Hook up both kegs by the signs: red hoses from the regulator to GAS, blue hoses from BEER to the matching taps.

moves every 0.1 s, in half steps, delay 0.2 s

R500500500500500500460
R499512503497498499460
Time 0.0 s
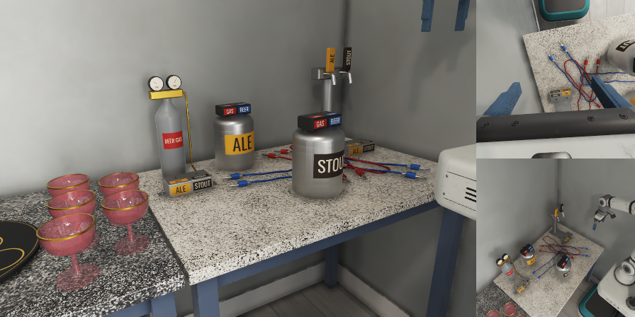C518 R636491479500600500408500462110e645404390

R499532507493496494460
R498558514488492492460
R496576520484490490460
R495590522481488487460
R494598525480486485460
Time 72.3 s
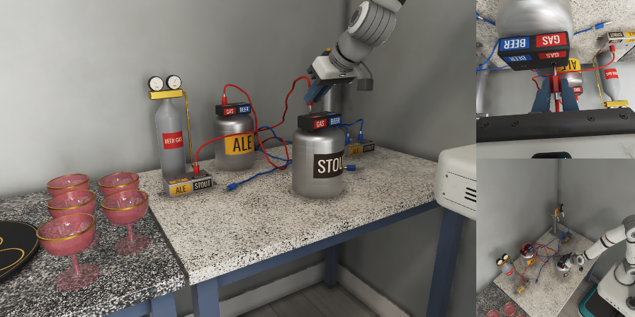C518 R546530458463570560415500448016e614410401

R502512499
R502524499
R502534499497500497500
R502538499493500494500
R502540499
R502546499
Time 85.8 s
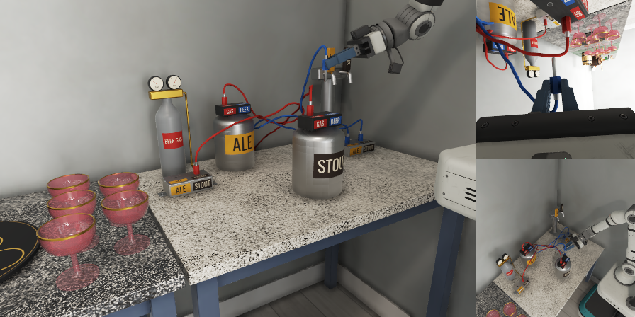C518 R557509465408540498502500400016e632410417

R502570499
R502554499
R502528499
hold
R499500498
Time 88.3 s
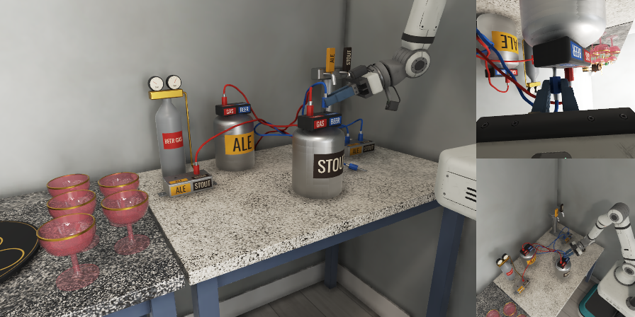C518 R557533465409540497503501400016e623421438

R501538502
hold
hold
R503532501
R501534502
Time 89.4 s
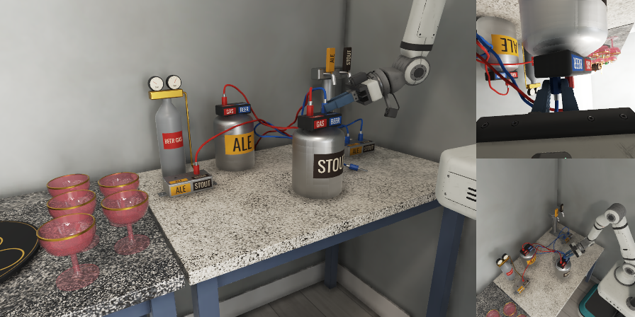C518 R557536465408539498503501400016e621424441

hold
R503494501501502497500
hold
hold
R503496501500500500517
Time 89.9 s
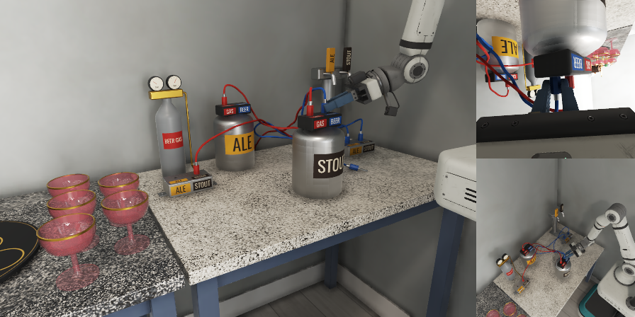C518 R557536465409540498503500400016e622423440

hold
hold
hold
hold
R500500500
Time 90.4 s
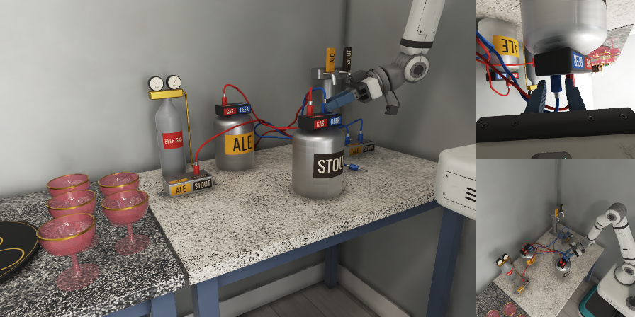C518 R557535465409540498502500400032e622423440

hold
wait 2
R520492500
R542482501
R568470504502502499500
R573468511501506497500
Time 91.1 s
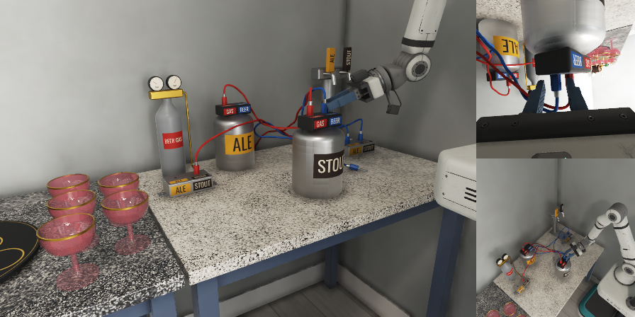C518 R561534465409541498502500400033e625421438

R556478532500518491500
R527492554502528484500
R495506572502534479500
R476516583502534479500
R463522589502534479500
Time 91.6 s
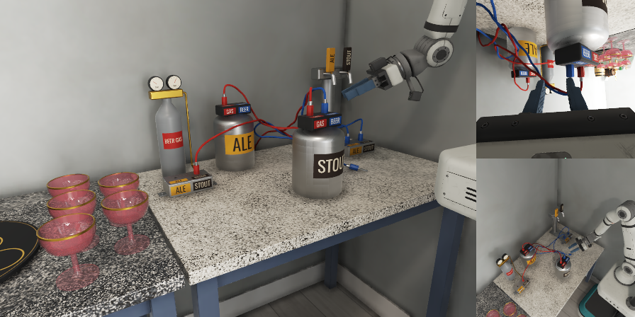C518 R571530475414549514486502401033e632415431

R456526592502536479500
R450528593502536479500
R446530595502536479500
R442530596500534480500
R440530595500534480500
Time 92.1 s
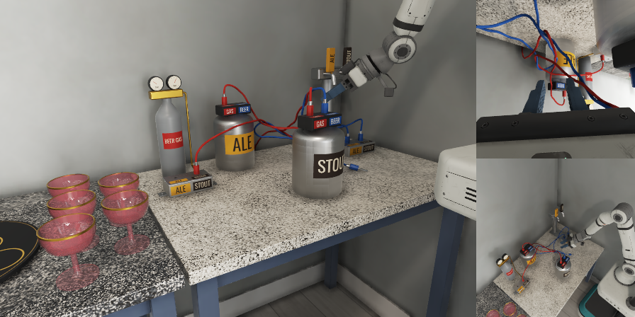C518 R560536498431562538458508410033e622419433

R440530595497534479500
R441532593495532480500
R440532591492528482500
R440534591490526483500
R440534586486524484500
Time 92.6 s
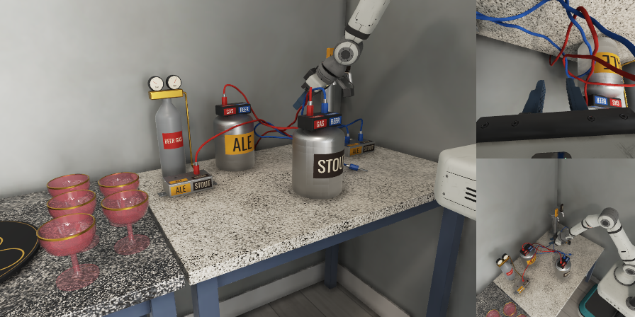C518 R546544521455574551437514424033e607430441

R442536581483520486500
R442540576477516488500
R444546569475514489500
R445554558474512492500
R450556545475508494500
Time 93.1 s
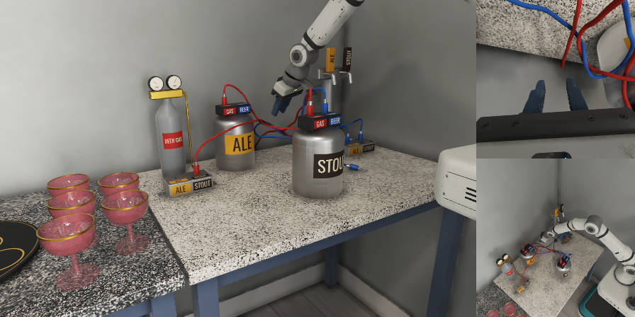C518 R533553540472585545427511432033e596446451

R458556534476506495500
R468550526479506496500
R479540516484504498500
R487528510488502499500
R496514506
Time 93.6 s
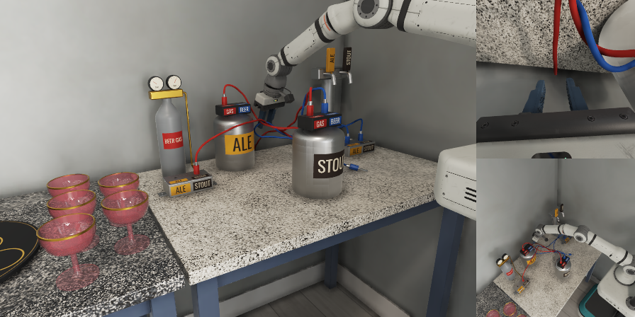C518 R522566549479594528423502436033e587476462

hold
R500498500
hold
hold
R496522506500500500486
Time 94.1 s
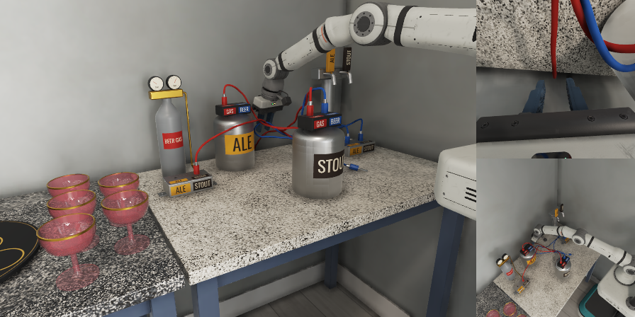C518 R521569550480595524423500437033e586485464

R493544514
R493550514
R493534510
R495518504
R496512502
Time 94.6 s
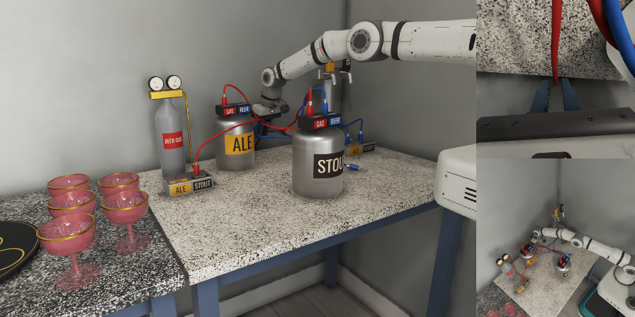C518 R520577552480595524423500437019e585497466

R499506503
hold
hold
R500500500500500500488
hold
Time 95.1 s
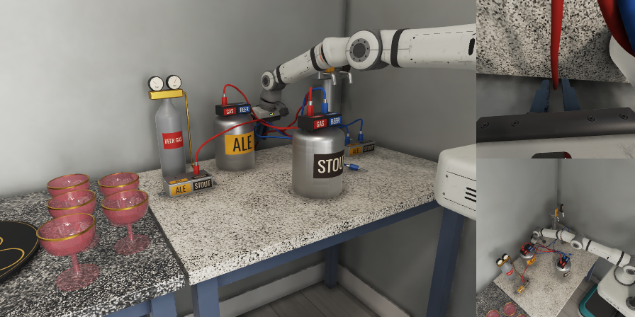C518 R519579553480595524423500437019e585500466

hold
hold
hold
R499500498500500500497
hold
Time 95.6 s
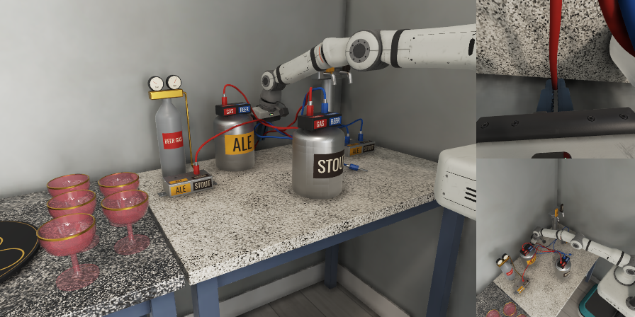C518 R519579553480595524423500437006e585500466

hold
R500498500500500500506
hold
hold
hold
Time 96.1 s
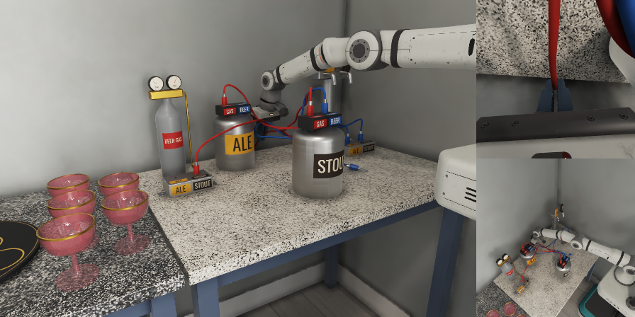C518 R519579553480595524423500437006e585501466

R502484499
R500468500
R500448500
R502428499
R504404498
R506380495
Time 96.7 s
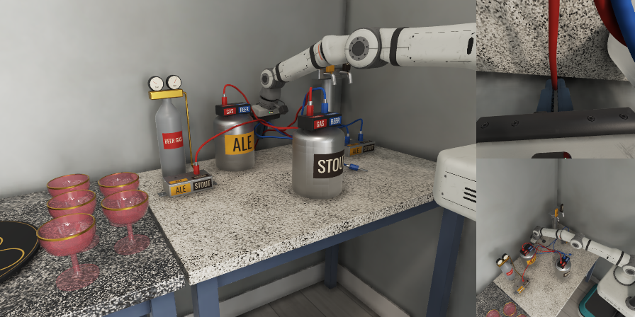C518 R519576553481595523423500437006e585497466

R513348490
R508490490501500502500
R507500490
R505504491499500498500
R496462502503500501500
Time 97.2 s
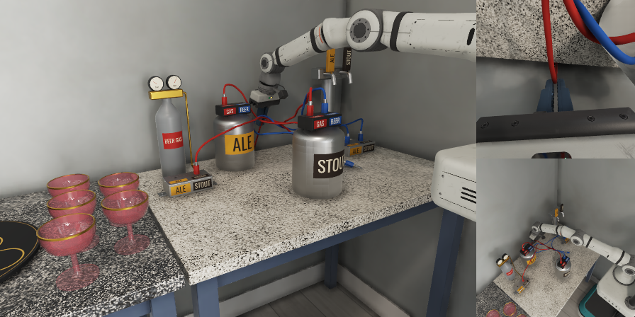C518 R520572552481595523423499437006e585496466

hold
R502496499
hold
hold
hold
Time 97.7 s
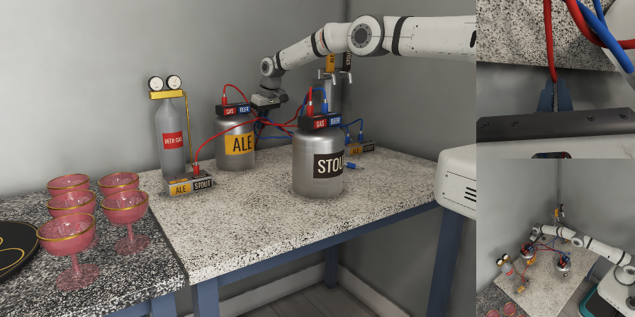C518 R519568552480595524423500437006e585492465

R494502507509500505500
R488506517518500510500
R482510523523500512500
R480510529525500513500
R480504529525500513500
